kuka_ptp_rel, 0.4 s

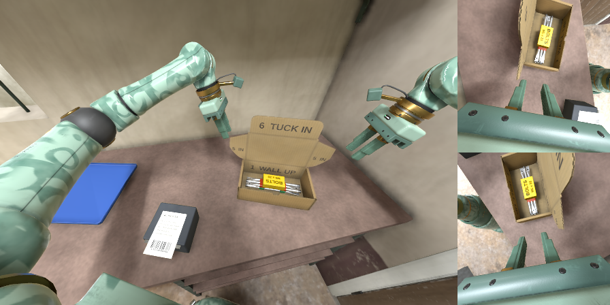R joints 95 44 -74 78 143 -116 -20, 550 -238 1085, -5 35 -94, 100 8 -2, 30. L joints 88 34 -64 84 132 -116 3, 547 141 1083, 0 -35 -94, -100 -8 3, 30. Torso joints 337. Base. Head 15 43. Camera 147 22 1378, 70 20 -68, 27 -96 0

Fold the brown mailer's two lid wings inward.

R: PTP_REL {A1 -1.49, A2 -12.78, A3 0.82, A4 -21.31, A5 -5.30, A6 0.13, A7 -8.86}
L: PTP_REL {A1 -3.44, A2 -6.33, A3 0.67, A4 -10.47, A5 -7.22, A6 3.21, A7 -7.56}
L: GRIP(23.8)
